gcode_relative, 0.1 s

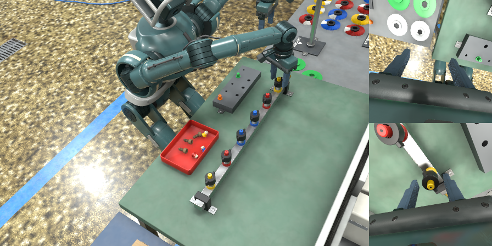R 485 84 103, 1 -1 -100, -92 39 -1, 50. L 324 299 167, -1 1 -100, 2 -100 -1, 80. Base. Camera 820 -873 986, -44 50 -74, 82 56 -11

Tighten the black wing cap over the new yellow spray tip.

T1 G91 G1 X-0.7 Y-0.8 Z13.4 A0.0 B0.0 C0.0 S79.5
